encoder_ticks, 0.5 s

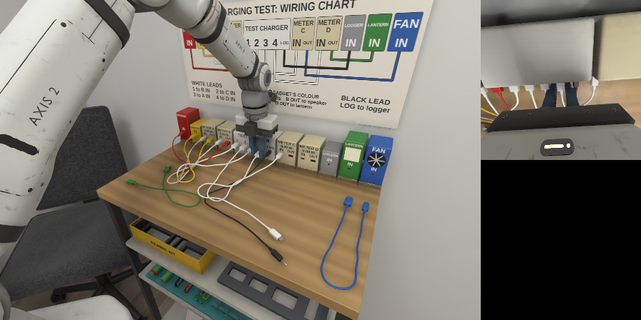R joints 43 44 83 0 49 -1, 524 -432 44, 5 -4 -100, -67 -74 0, 16. Torso joints 426. Base. Camera -108 -260 398, 85 -16 -50, -21 -98 -5
2537,2545,2997,2050,2610,2040,16,426,0,0,2048

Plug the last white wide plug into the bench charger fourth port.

2534,2546,2998,2047,2600,2046,0,426,0,0,2048
